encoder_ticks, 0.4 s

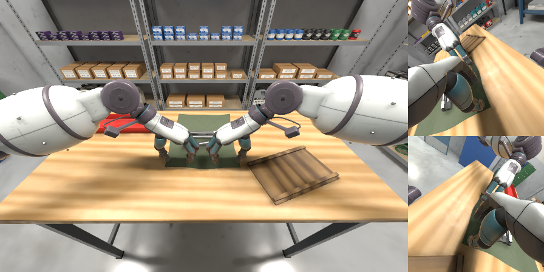R joints 122 56 -88 122 104 -56 -29, 584 -82 36, 0 1 -100, 0 100 1, 56, tips 22 19 153, 30 96 154, 6 96 155. L joints 106 56 -69 123 99 -66 -28, 586 93 37, 1 -1 -100, 0 100 -1, 56, tips 21 -20 153, 30 -96 155, 6 -96 155. Torso joints 274. Base. Head 0 42. Camera 262 0 430, 74 0 -67, 0 -100 0
3432,2687,1051,3442,3234,1408,1719,56,22,19,153,30,96,154,6,96,155,3255,2681,1264,3442,3174,1300,1731,56,21,-20,153,30,-96,155,6,-96,155,274,0,0,2048,2049,2528

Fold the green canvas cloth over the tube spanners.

3423,2686,1049,3438,3226,1413,1715,57,21,19,154,30,96,154,6,96,155,3246,2681,1262,3442,3167,1305,1727,56,22,-20,153,30,-96,154,6,-96,154,274,0,0,2048,2049,2528
